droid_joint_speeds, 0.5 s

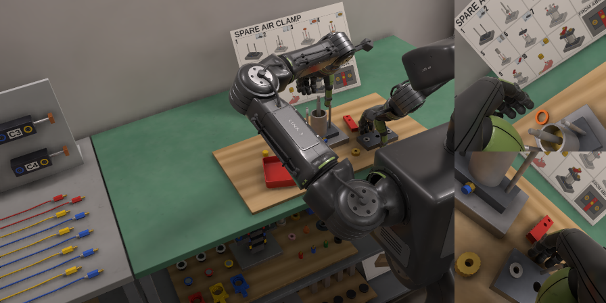R joints 114 38 -126 129 51 -65 101, 436 -134 27, 0 -2 -100, 100 3 0, 76, tips 15 1 124, 21 93 126, 4 91 126, -13 91 122, -27 90 109. L joints 118 15 -105 94 80 -75 82, 525 -2 177, 0 1 -100, -100 -2 0, 64, tips 14 -7 125, 21 -86 125, 4 -87 126, -12 -87 121, -27 -89 109. Torso joints 365. Base. Camera -442 588 910, 75 -22 -63, -38 -92 -12

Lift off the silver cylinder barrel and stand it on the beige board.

[0.00, -0.01, 0.00, -0.01, 0.00, 0.00, 0.00, 0.24, 0.000, 0.006, 0.000, 0.000, -0.005, -0.001, 0.000, -0.007, 0.000, 0.000, 0.000, 0.000, -0.001, 0.005, -0.003, 0.00, 0.01, 0.00, 0.02, 0.00, 0.00, 0.00, 0.33, 0.000, 0.000, 0.000, 0.000, 0.000, 0.000, 0.000, 0.000, 0.000, 0.000, 0.000, 0.000, 0.000, 0.000, 0.000, 0.000, 0.000, 0.000, 0.000]
